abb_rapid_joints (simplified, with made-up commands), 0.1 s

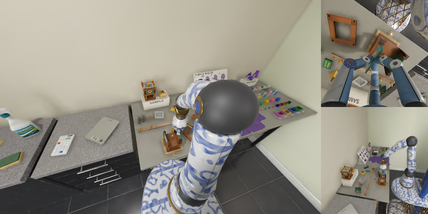R joints 15 4 0 133 -3 43 -104, 356 -89 163, -1 -4 -100, -2 100 -4, 0, tips 0 -11 146, 6 4 145, -5 4 146. Torso joints 582. Base. Camera 18 129 760, 68 -19 -70, -27 -96 0
MoveAbsJ [14.6,4.4,-0.3,132.6,-3.2,43.3,-103.9], v10, fine, tool0;
g_MoveTo 0.2;
Set_thumb [0.0,-10.9,145.8];
Set_index [5.9,3.9,145.2];
Set_middle [-5.2,3.7,145.7];
Set_torso [582.2];
Set_base [0.0,0.0,0.0];

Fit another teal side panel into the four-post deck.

MoveAbsJ [14.6,4.7,-0.3,132.8,-3.2,42.7,-103.9], v20, fine, tool0;
g_MoveTo 5.5;
Set_thumb [0.0,4.2,137.2];
Set_index [-12.2,-6.8,132.2];
Set_middle [12.9,-7.5,132.0];
